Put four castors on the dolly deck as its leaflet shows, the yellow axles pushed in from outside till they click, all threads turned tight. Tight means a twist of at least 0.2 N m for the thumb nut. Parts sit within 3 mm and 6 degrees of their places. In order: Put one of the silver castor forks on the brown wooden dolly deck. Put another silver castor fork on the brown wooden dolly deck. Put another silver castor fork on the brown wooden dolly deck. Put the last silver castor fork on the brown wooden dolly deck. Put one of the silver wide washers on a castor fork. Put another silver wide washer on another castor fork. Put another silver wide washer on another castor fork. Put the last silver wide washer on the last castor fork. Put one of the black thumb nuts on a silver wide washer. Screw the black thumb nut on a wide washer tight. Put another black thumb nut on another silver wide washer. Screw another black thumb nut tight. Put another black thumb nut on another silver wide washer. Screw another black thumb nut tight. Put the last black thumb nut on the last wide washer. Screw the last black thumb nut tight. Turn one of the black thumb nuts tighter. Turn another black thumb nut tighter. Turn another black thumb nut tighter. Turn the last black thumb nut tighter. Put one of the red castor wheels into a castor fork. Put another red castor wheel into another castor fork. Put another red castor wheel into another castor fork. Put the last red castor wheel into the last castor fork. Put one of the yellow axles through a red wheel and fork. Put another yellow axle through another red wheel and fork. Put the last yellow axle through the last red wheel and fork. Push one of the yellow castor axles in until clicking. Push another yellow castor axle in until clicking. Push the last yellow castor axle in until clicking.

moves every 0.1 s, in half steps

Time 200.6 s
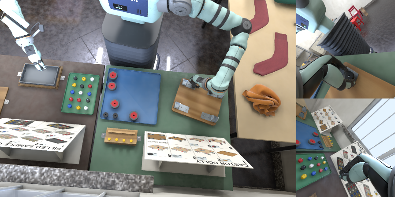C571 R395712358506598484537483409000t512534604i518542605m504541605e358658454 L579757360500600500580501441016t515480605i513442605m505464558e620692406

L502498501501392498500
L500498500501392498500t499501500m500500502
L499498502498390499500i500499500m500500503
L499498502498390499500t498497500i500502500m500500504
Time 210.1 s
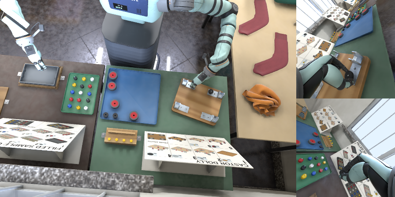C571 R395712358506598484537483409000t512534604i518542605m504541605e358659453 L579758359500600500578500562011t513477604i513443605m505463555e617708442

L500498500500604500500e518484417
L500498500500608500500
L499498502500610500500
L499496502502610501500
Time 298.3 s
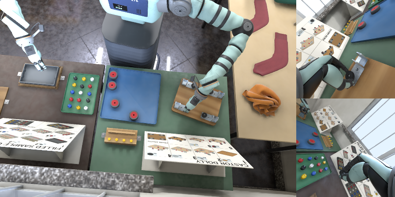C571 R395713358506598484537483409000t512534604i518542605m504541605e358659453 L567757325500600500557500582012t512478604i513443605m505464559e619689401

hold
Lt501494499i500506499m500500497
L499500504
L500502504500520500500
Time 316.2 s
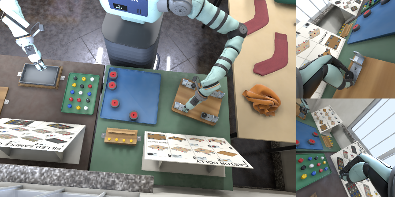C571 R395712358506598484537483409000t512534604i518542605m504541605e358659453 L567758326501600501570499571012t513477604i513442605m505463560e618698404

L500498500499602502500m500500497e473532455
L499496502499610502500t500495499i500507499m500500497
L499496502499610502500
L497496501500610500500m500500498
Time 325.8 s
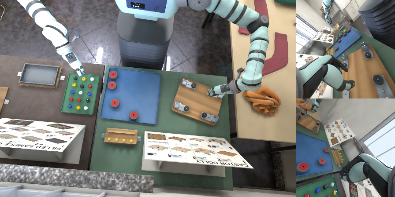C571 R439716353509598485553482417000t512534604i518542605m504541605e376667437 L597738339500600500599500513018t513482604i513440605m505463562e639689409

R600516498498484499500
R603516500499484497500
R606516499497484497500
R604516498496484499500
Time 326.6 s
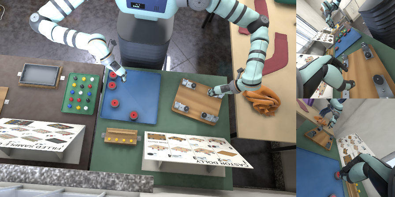C571 R486724351515598486571479433000t512534604i518542605m504541605e393693403 L597738339500600500599500513018t513482604i513440605m505463562e639689409

R601518499497484497500
R601516499499484497500
R601516499498484499500
R601516499496484499500
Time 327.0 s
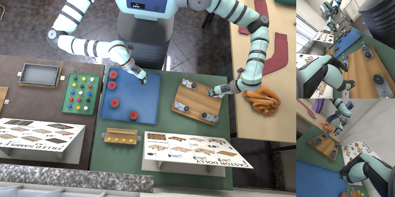C571 R510729350517598487579478442000t512534604i518542605m504541605e410700390 L597738339500600500599500513018t513482604i513440605m505463562e639689409

R600516496497486497500
R600518496500486496500
R600518498499484497500
R597524499497484497500
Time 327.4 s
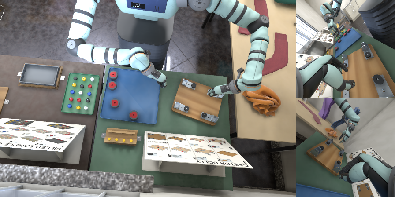C571 R533734349520597489585477452000t512534604i518542605m504541605e430704382 L597738339500600500599500513018t513482604i513440605m505463562e639689409

R593536498497484497500
R582552498499486497500
R570568497499486497500
R555570496498486495500
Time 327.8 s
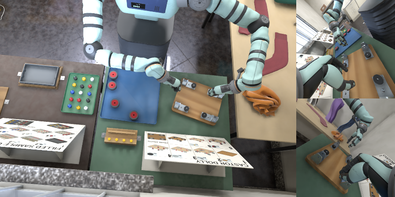C571 R551747348522597491590476463000t512534604i518542605m504541605e448709381 L598738339500600500599500513018t513482604i513440605m505463562e639689409

R544564498498488495500
R532554500499492497500
R524540499
R513522499
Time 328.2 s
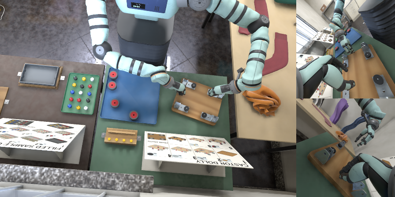C571 R559758348524597492591475468000t512534604i518542605m504541605e458713383 L598738339500600500599500513018t513482604i513440605m505463562e639689409

R503506499
hold
hold
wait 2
R499496504
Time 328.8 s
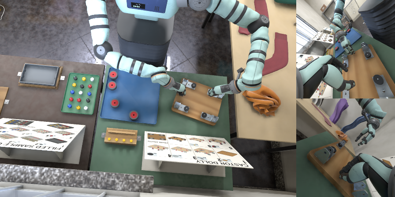C571 R559758347524597491591474467000t512534604i518542605m504541605e459713384 L597738339500600500599500513018t513482604i513440605m505463562e639689409

R498494506
hold
hold
hold
R497500501
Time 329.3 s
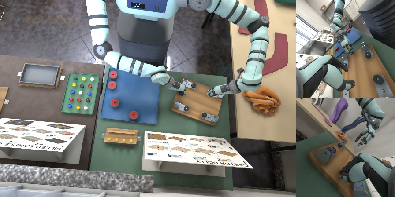C571 R559758348524597491591474467000t512534604i518542605m504541605e458713384 L597738339500600500599500513018t513482604i513440605m505463562e639689409

R497506501
R499508504
R499508504
R499510504
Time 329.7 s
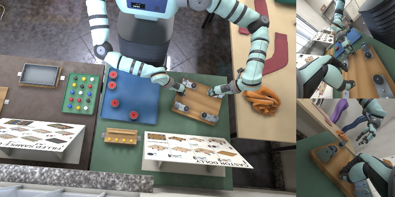C571 R559760348525597491591474467000t512535604i518542605m504541605e459714384 L597738339500600500599500513018t513482604i513440605m505463562e639689409

R499512502t503519492i498486494m500494497
R500514500t506532481i497476486m501489493
R500516500t507536475i496473483m501487492
R500514500t506527482i497480487m501490494
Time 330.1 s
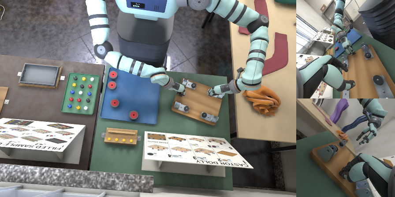C571 R559761348525596491591474467000t511541602i518538604m503539603e459714384 L597738339500600500599500513018t513482604i513440605m505463562e639689409

Rt507528481i497480487
Rt507531477i497478485m501489493
hold
hold
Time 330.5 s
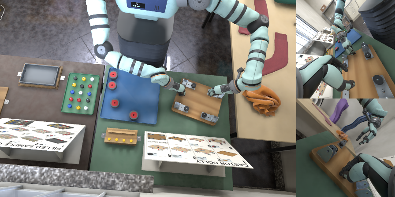C571 R559761348525596491591473467000t511542601i518537604m503539603e459714384 L597738339500600500599500513018t513482604i513440605m505463562e639689409

R497516501 L502502505500492500500t500501500i500499500
R497518501 L504512512500478500500
Rt506527481i498480488m501490495 L506522522500466500500
R497520501t504521486i499485491m501493496 L509528525500458500500
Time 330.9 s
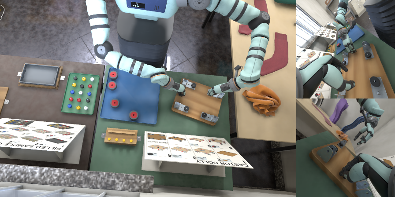C571 R559761348525596491591473467000t511542601i517537604m503539603e459714384 L598741341500600500596500528019t512482604i513439605m505463562e641688414

Rt503515491i500490495m500495498 L511530526500454500500
Rt501508495i501495498m499498500 L511530526500454500500
Rt501500499i503501501m499501502 L510528523500456500500
R496522499t503515491i501490495m501496499 L508526518500462500500
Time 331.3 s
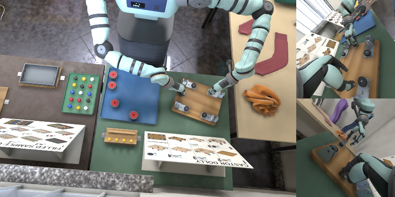C571 R559761348525596491591473467000t511540601i519537604m502539603e459714384 L601748347500600500580500560019t512483604i513439605m505463562e644683424

Rt505528481i497482489m501492496 L506524517500476500500
Rt506531478i498478486m502490495 L505522519498490499500
Ri500478485m501489494 L506516513
Rt507531478i499478485
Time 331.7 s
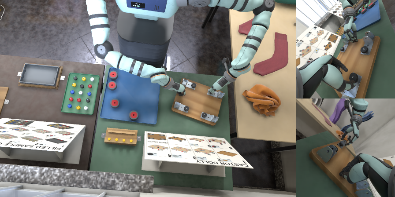C571 R559761348526596491590473467000t511541601i517537603m504540603e459715384 L603753351500600499573500569019t512483604i513439605m505463562e644682428

hold
Rt506527481i499481488m500490495
Rt504521486i500486492m500492497
Rt502515491i501491496m499495499 Le499524508
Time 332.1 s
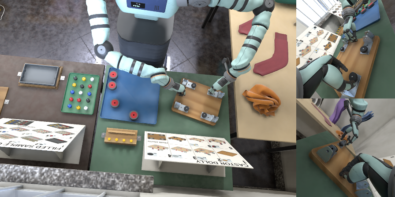C571 R559761348526596491590473467000t511541601i517537603m504540603e459715384 L603753351501600500573500568019t512483604i513439605m505463562e645682428

Rt500507495i502496498m498498500 Le496560522
Rt500500498i505502501m499501502 Le489584528
Rt500496500i505504502m500503504 Le481592527
Ri502506502m499503504 Le472594521
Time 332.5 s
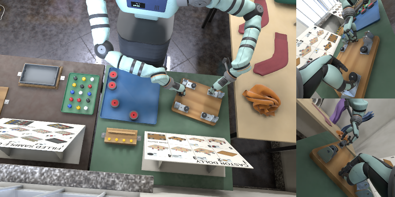C571 R559761348525596491591473467000t511539600i519537604m503539603e459715385 L603753351500600499573500568019t512483604i513439605m505463562e642698433

Rt498497500i502506502m499504504 Le464596516
Rt498497500 Le456594508
Le456580502
hold
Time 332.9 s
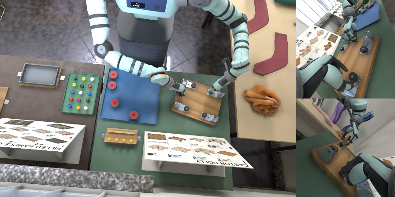C571 R559761348526596491591473467000t511539599i520537604m503540603e459715385 L603753351500600499573500568019t512483604i513439605m505463562e633718436

Rt497497501i502505502 Le492512499
L500498500
Ri503505502
hold
Rt497497500m498504503 L498504499t500497500i500503500
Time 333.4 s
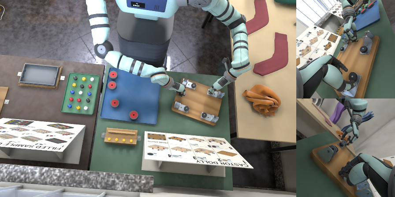C571 R559761348526596491591473467000t511538600i520537604m503539603e459714385 L603753351500600500573500568019t512483604i513439605m505463562e632720436

Rm498504504 L497514497t501492499i501508499m500500499
L497518497t500497500i500503500m500500501
L499516497t500502500i500498500m500500501
L498512499m500500501
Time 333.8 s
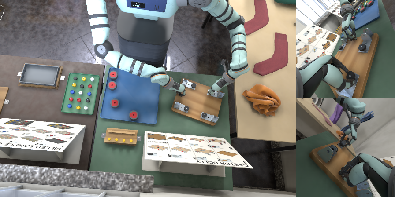C571 R559761348526596491591473467000t511538599i520537604m502539603e459714385 L602757350500600500573500568014t513479604i513442605m505463562e631721436

Rt498497500
Rm498505504
Lt500497500i500502500
Lt500495500i500504500
Ri503506502 Li500504500
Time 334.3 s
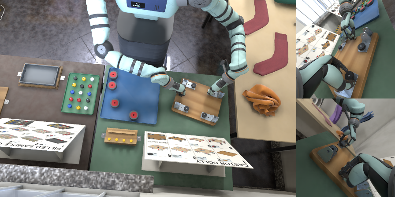C571 R559761348525596491591473467000t511537599i520537604m502539603e459714385 L602758351500600500573500568015t513480604i513441605m505463563e630722436

Lt500501500i500504500
Li500505500
Lt501492498i501508498m500500499
Lt502475492i503523491m500500497
Lt504462482i506534480
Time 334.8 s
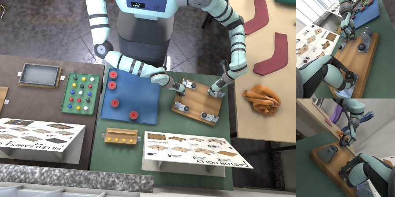C571 R559761348526596491591473467000t511537599i520537604m502539603e459714385 L602758350500600500573500568011t512478604i513446605m505463561e630722436

Lt506460479i508536477m500500497
Lt506460478i508537477m500500497
L501498498500508500500
L501498498500546500500t506461479i507536478m500500497e506490468
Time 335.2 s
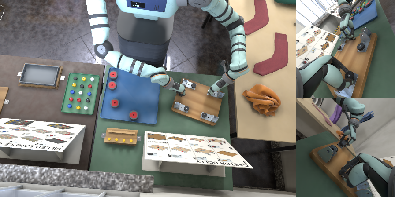C571 R559761348526596491591473467000t511537599i520538604m502539603e459714385 L602758351500600499578500562010t512477604i513446605m505463558e631722435

Ri502505502 L500498500502586501500t506463481i507534480
L500498500502604501500t505465483i506532482m500500497e509470417
L501498498500610500500t504467485i506530484
L501498498500610500500t503469486i506528486m500500498
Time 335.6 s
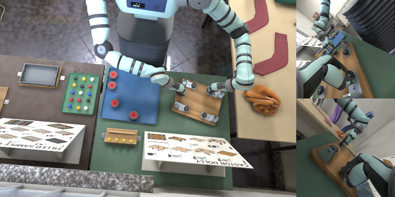C571 R559761348525596491591473467000t511537599i520538604m502539603e459715384 L602758350500600499599500488010t516477604i513446605m505463554e632716419

L500498500501608498500t500477491i504522491
L500498500501608498500t498492498i501508498m500500501
Rt497498501 L500498500501592498500t497501500i501500500
Ri502504502 L500498500501516498500t496502500i500500499
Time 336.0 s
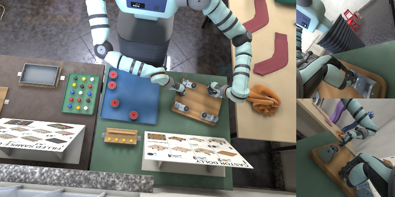C571 R559761348525596491591473468000t510536599i520538604m502540603e459715384 L602758350500600499570499428012t518478604i513443605m505463555e629709402

L500498500502434501500t496503500i500500499e518504541
Rm499504504 L500498500502398501500t498502500i500499500
L500498500500392500500t499504500i500497500
Ri501503501 L500498500498390499500t500503500e515524592
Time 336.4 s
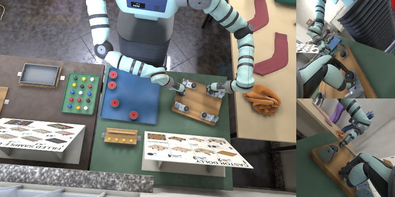C571 R559761348525596491591473467000t510536599i520538604m502539603e459715384 L602758351501600500600499494017t514481604i513441605m505463555e634711415

L501498498498390499500t500503500i500499500m500500501
Rt498499500 L501498498499390502500t499501500m500500504
L498498499497398501500t499500500m500500505e500516577
Rm498505504 L498496499497436501500m500500505
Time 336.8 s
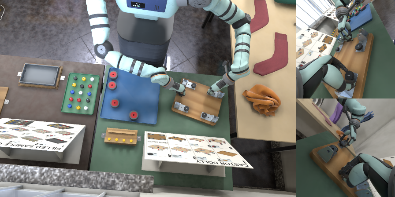C571 R559761348525596491591473467000t510536599i520539604m502539603e459715385 L602758351501600501576499565018t514483604i513441605m505463559e635714433

Lt499499500i500499500m500501503
Ri500502501 Lm500500502
Rt498498501 Lt499498500i500502500m500500502
Lt499496500i500504500
Ri500501500
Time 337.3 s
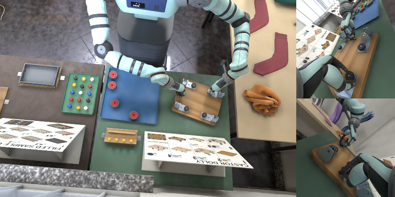C571 R559761348525596491591473467000t510536599i520540605m502540603e459715385 L602758351500600500573500568016t513481604i513442605m505464562e635715435

Lt500496500i500504500
L500498500500498500500t500501500i500504500
Ri499500500 Lt500501500i500499500
Lt501485496i502515495m500500498
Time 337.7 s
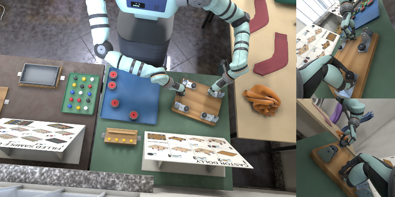C571 R559761348526596491591473467000t510536600i520540605m502540603e459715385 L602758351500600500573500568014t512480604i513443605m505464563e635715435

Ri499499500 Lt503469488i505529487m500500497
Rt498499500i499499500 Lt505461480i507537478
Lm500500497
L498498499500508500500t506462480i507537478m500500497
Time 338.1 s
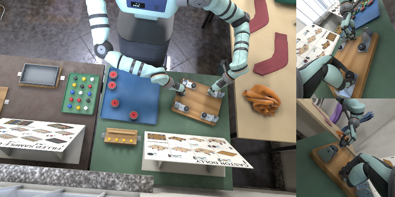C571 R559761348525596491591473467000t510536600i519540605m502540603e459715385 L602758351500600500573500569009t512476604i514446605m505464559e635715436

Rt498499500 L498500499500546500500
Ri499499500 L500500500500588500500t506462479m500500497e501486436
L498500499500606500500t503463480i507535479
L498500499501608498500t500465482i507535480m500500497
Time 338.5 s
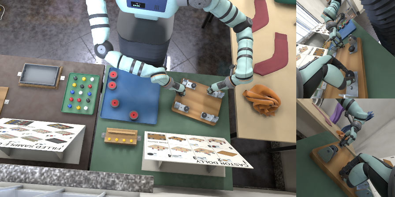C571 R559761348525596491591473467000t510535600i519539605m502539603e459714385 L602758350500600499598500519009t519476604i513446605m506464556e635712424

L497500501503608499500t498467484i507533482
L499500502503608499500t498475490i505526489
L500498500500608500500t497491498i502509498m500500501
L501498498501602498500t497502500i500499500e472488429
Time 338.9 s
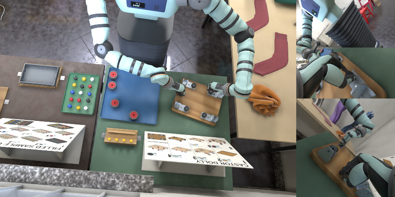C571 R559761348525596491591473467000t510536599i518540605m502540603e459714385 L602758351499600499581500441006t523473603i513446605m506464554e631708405

L500498496501562498500t496505501i500498500
L498498495501522498500t496505501i500498500
Lt497504500i500499499
Lt498504500i500498500
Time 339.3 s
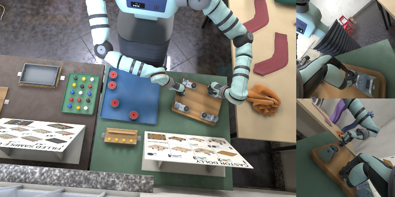C571 R559761348526596491591473467000t510535599i518540605m502540603e459715385 L602758350500600500561500421013t520478604i513442605m506464555e629707400

Lt499503500i500498500
hold
Lt497502500i501500500m500500503
L501500498t496501500i500500501m500500505
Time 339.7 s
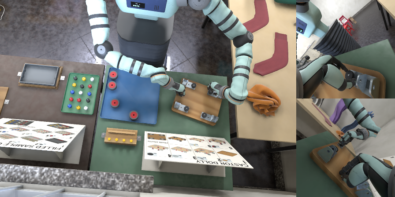C571 R559761348526596491591473467000t510535599i518540605m502540603e459715385 L602758350500600500561500421017t518481604i513440605m506464557e629707400

Lt495501500m500500505
L498500499m500500504
Lt498500501
hold
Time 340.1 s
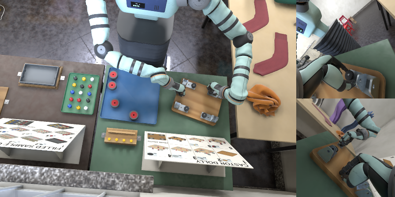C571 R559761348526596491591473467000t510535599i518540605m502540603e459715385 L602758350500600500561500421018t514482604i513440606m506464562e628707399

L500498500500474500500t499500500i500500499
L500498500500430500500
Rt499499500 L500500500500402500500t499500500
L500500500500394500500e522522580
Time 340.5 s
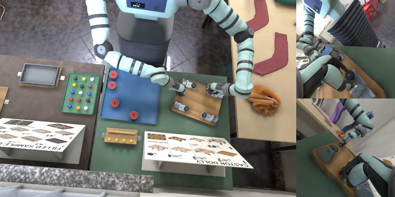C571 R559761348526596491591473467000t510535599i518540605m502540603e459715385 L602758350501600500594499465017t513482604i513440605m506464562e632709408

L500498500499392502500
L500498500499390502500
L500500500500390500500e509518592
L500500500498392499500
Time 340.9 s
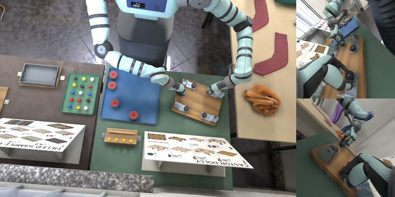C571 R559761348526596491591473467000t510535599i518540605m502540603e459715385 L602758350501600501589499546018t513482605i513440605m506464562e636713427

L500498500497416501500
L498496499497462503500
hold
L498500499500498500500
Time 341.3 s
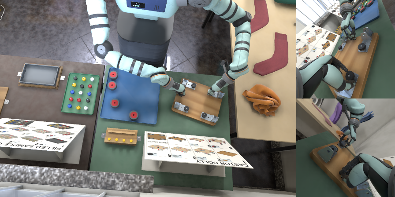C571 R559761348526596491591473467000t510535599i518540605m502540603e459715385 L602758350500600500573500568018t513482605i513440605m506464562e636713435

L500500500t500495500i500504500
hold
Lt500495500i500504500
Lt500501500i500504500
Lt501492498i501507498
Rt498499500 Lt502476492i503522492m500500498
Lt505462482i507533482m500500497
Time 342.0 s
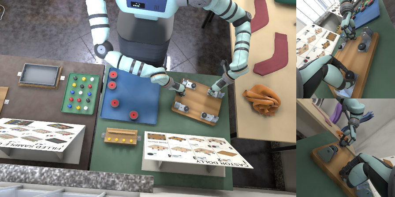C571 R559761348526596491591473467000t510535599i518540605m502539603e459715384 L602758350500600500573500569010t513477604i513445605m506464561e636713435

Lt505460478i507536479
Lt505460478i508537478m500500497
hold
L498498499500526500500m500500497e498502482
L498500499500570500500t504463480i507535480
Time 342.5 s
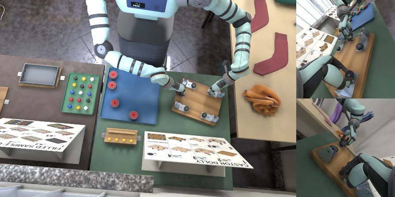C571 R559761348525596491591473467000t510535599i518540605m502540603e459715384 L603758350500600500583500556009t515476604i513445605m506464556e636714434

L498500499500598500500t503466483i507532483m500500497
L496498499503608499500t499468485i506530485e492486411
L497498501503610499500t495470487i506529487
L499498502500610500500t493471487m500499499
